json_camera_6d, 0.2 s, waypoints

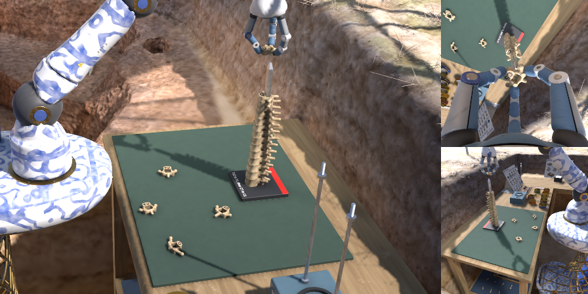R 120 -249 1746, 4 84 54, 96 -18 20, 38, tips 0 -25 146, 24 14 146, -24 15 146. Base. Camera 1110, 6 -85 -52
{"arm": {"position": [0.120, -0.249, 1.746], "rotation": [-0.267, -0.511, 0.817, 0.963, -0.177, 0.204], "gripper": 0.038, "thumb": [0.000, -0.025, 0.146], "index": [0.024, 0.014, 0.146], "middle": [-0.024, 0.015, 0.146]}, "base": [0.000, 0.000, 0.000]}

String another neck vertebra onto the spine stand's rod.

{"arm": {"position": [0.128, -0.246, 1.747], "rotation": [-0.267, -0.511, 0.817, 0.963, -0.180, 0.201], "gripper": 0.024, "thumb": [0.000, -0.013, 0.142], "index": [0.010, 0.005, 0.140], "middle": [-0.011, 0.005, 0.140]}, "base": [0.000, 0.001, 0.001]}
